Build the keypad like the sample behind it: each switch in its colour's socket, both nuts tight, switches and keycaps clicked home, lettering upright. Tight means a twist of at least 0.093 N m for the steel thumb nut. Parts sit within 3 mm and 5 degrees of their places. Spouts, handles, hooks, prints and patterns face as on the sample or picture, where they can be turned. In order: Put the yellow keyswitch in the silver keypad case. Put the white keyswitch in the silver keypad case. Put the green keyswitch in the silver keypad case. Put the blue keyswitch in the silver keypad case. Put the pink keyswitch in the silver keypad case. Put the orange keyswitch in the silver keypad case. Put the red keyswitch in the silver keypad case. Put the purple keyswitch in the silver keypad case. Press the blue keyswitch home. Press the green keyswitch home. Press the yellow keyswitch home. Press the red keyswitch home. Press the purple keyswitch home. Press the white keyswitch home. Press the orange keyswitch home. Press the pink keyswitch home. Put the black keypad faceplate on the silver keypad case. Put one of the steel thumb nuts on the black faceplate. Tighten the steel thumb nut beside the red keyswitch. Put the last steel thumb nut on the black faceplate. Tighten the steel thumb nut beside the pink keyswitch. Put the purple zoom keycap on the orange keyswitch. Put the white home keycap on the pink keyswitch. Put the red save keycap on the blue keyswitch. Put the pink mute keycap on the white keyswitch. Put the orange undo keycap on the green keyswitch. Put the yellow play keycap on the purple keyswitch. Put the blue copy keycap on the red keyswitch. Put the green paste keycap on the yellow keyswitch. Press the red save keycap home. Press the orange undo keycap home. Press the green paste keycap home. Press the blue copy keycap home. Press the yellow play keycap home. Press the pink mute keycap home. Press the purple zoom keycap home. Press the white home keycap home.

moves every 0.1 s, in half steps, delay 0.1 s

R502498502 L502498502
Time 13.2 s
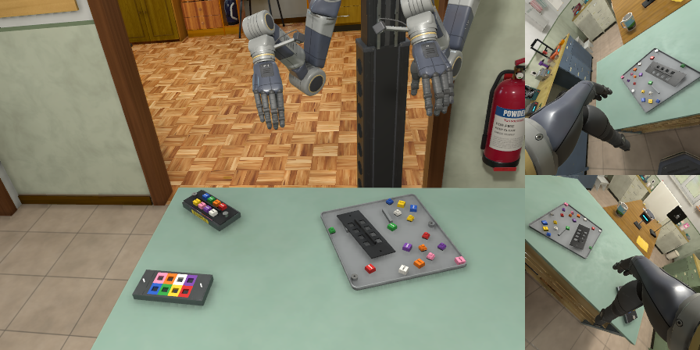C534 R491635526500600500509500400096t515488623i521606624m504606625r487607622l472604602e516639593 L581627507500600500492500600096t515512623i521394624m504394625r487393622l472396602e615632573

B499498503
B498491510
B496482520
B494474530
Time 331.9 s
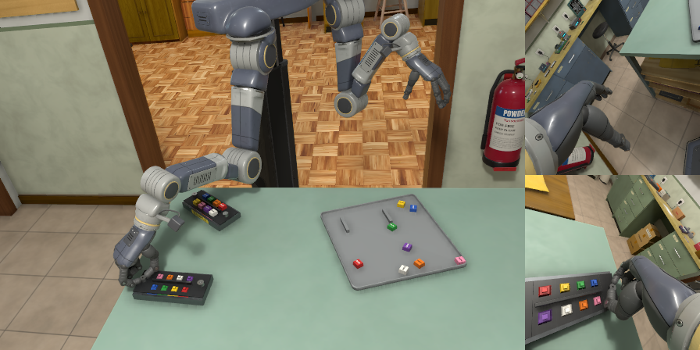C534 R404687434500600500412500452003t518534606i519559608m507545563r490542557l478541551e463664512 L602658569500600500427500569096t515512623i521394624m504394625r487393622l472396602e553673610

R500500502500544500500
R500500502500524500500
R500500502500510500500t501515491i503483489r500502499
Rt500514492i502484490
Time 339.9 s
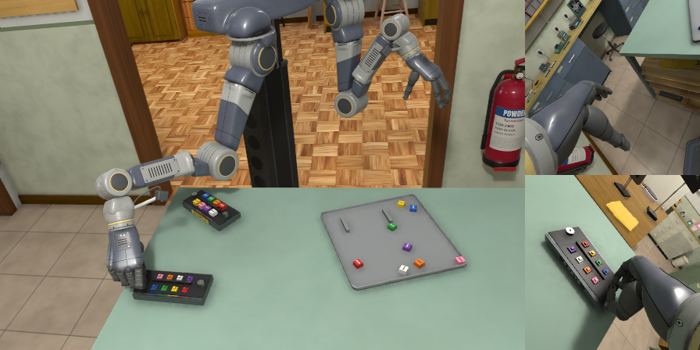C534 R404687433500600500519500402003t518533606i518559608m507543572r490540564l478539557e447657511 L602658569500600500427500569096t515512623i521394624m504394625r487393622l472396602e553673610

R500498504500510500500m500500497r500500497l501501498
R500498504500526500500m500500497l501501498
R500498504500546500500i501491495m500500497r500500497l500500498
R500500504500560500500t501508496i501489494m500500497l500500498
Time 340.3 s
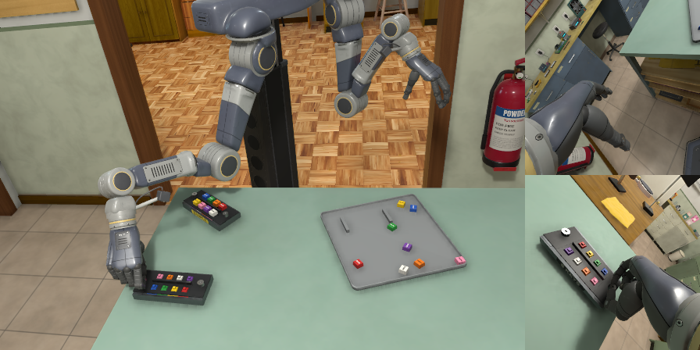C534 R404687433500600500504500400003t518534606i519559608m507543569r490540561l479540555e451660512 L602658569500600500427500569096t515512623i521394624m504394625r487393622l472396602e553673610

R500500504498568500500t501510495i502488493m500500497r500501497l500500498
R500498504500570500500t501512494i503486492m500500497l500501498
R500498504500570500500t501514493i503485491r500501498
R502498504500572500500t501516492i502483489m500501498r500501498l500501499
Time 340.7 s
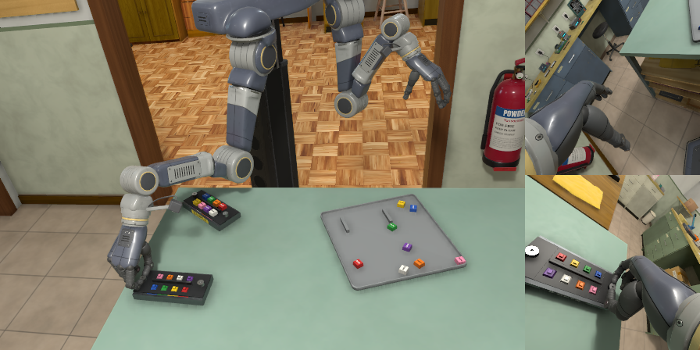C534 R404687433500600500454500411003t518534606i518559608m507543565r490541558l478541552e459664514 L602658569500600500427500568096t515512623i521394624m504394625r487393622l472396602e553673610

R502498504500572500500t501517491i504482488l500501499
R502498504500568500500r500501499
R502500502500566500500m500501499r500501499
R502498502500554500500e503488480
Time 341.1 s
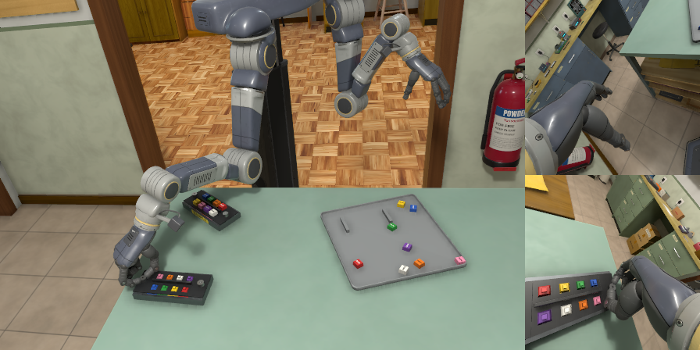C534 R404687434500600500415500447003t519534606i518559609m507544563r490542556l478542551e463664511 L602658569500600500427500569096t515512623i521394624m504394625r487393622l472396602e553673610

R500498502500534500500
R500498502500516500500
hold
hold
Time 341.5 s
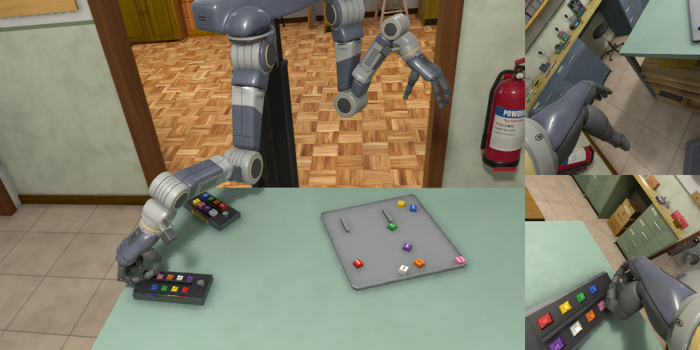C534 R405687434499600500405499467003t519534606i518559609m507545563r490542556l478542551e463663509 L602658569500600500427500569096t515512623i521394624m504394625r487393622l472396602e553672610

R500496502t501513493i503486491
R500494502500496498500t500504498i501495497
R500490500500480500500t500499500i500501500
R500488500500460500500t500497500i500502500
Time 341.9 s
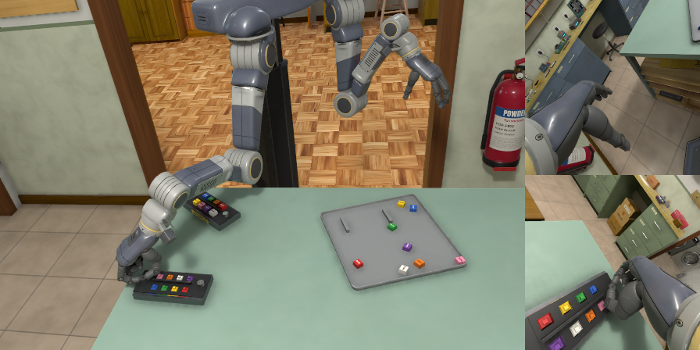C534 R404687434500600500407500464003t519534606i518559609m507545563r490542556l478542551e463663510 L602658569500600500427500569096t515512623i521394624m504394625r487393622l472396602e553672610

R500492502500438500500t500496500i500504500
R500498502500422500500i500506500m500499503r500499502l500499501
R500500502500414500500t499498500i499504499m500499506r500497503l501498505
R498500502500412500500r500498506l500499503
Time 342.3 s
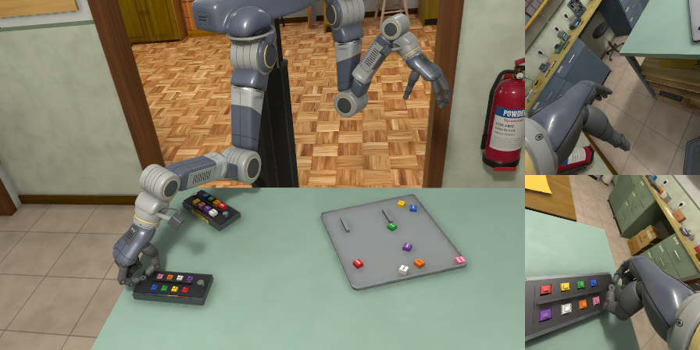C534 R405685433500600500436500423009t519530606i518563609m507545564r490542557l478542551e460664514 L602658569500600500427500568096t515512623i521394624m504394625r487393622l472396602e553672610

R498498502498412498500m500500506r500499504l501498506
R500498500498414498500m500500506r500500503
R500500502500424500500r500500502
R500502502500440500500r500500502l500500502
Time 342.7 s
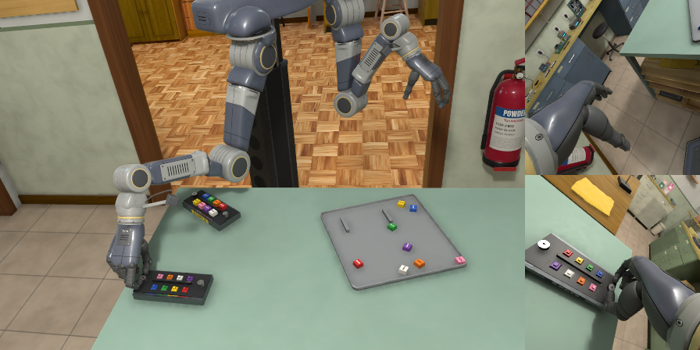C534 R405686433500600500496500400009t518530606i518565608m507544572r490540562l479539558e450659511 L602658569500600500427500569096t515512623i521394624m504394625r487393622l472396602e553672610

R500504502498464500500r500500502
R500504502498484500500r500500502
Rr500500502
Rm499500501
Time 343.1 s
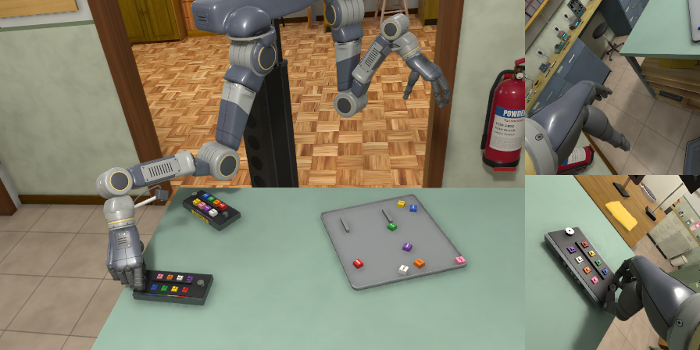C534 R404687433500600500519500402010t518530606i518565608m507544573r490540564l478539559e447657510 L602658569500600500427500569096t515512623i521394624m504394625r487393622l472396602e553672610

hold
R500500502
Rt500504500i501496500r500500501
Rt500505500i501495500
hold
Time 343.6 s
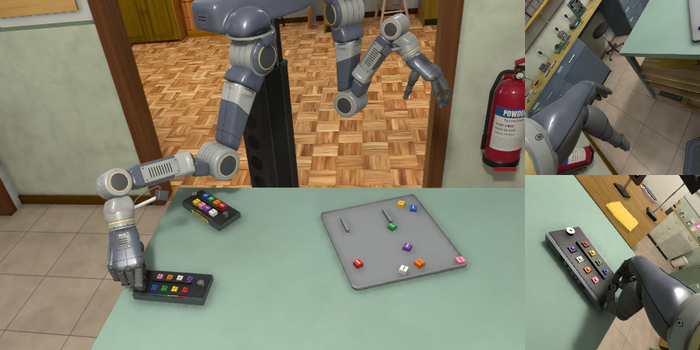C534 R404687433500600500519500402006t518532606i518562608m506544574r490540566l479539559e447657510 L602658569500600500427500569096t515512623i521394624m504394625r487393622l472396602e553672610

Rt500498500i500495500
R500498502i500495500
Rt500501498i500497498r500500499
Rt501510495i502492494m500500497r500500497l500500498
